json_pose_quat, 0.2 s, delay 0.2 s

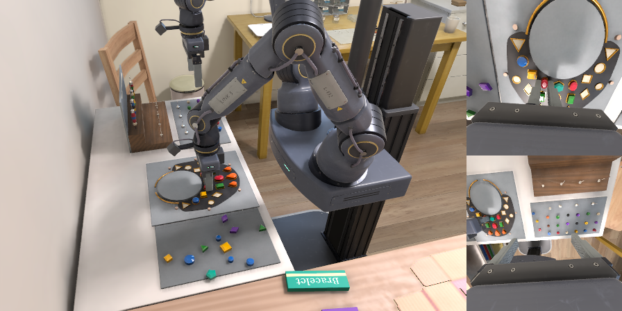R 408 -179 1035, 0 0 -100, 0 -100 0, 110. L 429 90 824, 0 0 -100, -1 -100 0, 13. Camera 555 830 1497, -21 -77 -61, -97 26 0
{"right": {"position": [0.408, -0.179, 1.035], "rotation": [0.000, -1.000, 0.000, 0.001], "gripper": 0.110}, "left": {"position": [0.429, 0.090, 0.824], "rotation": [0.000, -1.000, 0.007, 0.000], "gripper": 0.013}}

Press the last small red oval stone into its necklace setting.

{"right": {"position": [0.407, -0.178, 1.035]}, "left": {"position": [0.428, 0.090, 0.808], "rotation": [0.000, -1.000, 0.007, 0.001], "gripper": 0.000}}
